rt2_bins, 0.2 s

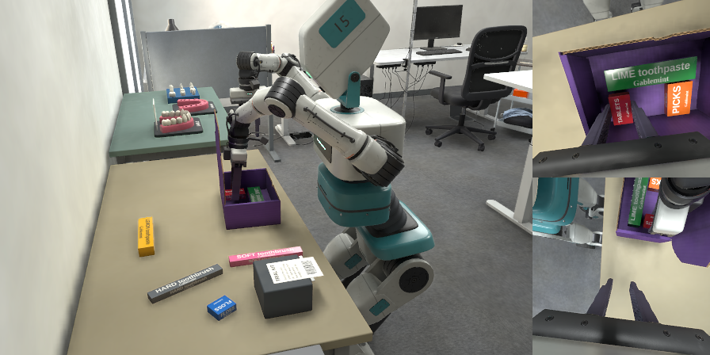R 339 -270 967, 0 0 -100, 100 2 0, 39. L 421 -81 826, 12 1 -99, -1 100 1, 43. Base. Camera 500 1265 1482, -13 -90 -41, -99 15 -3

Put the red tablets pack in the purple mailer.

0 128 128 128 128 128 128 178 128 128 122 128 128 128 139 128 128 128
